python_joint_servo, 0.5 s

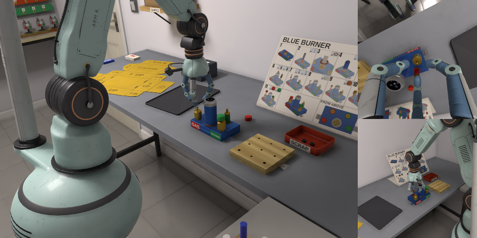R joints 7 12 121 1 40 -35, 381 -46 969, -1 0 -100, 89 45 0, 40, tips 0 -28 146, 24 14 147, -24 14 147. Torso joints 276. Base. Camera -367 -664 1404, 64 61 -46, 65 -75 -9
arm.servo_j([0.118, 0.204, 2.111, 0.025, 0.696, -0.604])
arm.gripper.move(0.040)
arm.move_thumb(0.000, -0.028, 0.146)
arm.move_index(0.024, 0.014, 0.147)
arm.move_middle(-0.024, 0.014, 0.147)
torso.move(0.276)
base.move(0.000, 0.000, 0.000)

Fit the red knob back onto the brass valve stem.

arm.servo_j([0.219, 0.287, 1.865, 0.037, 0.867, -0.717])
arm.move_middle(-0.024, 0.015, 0.147)
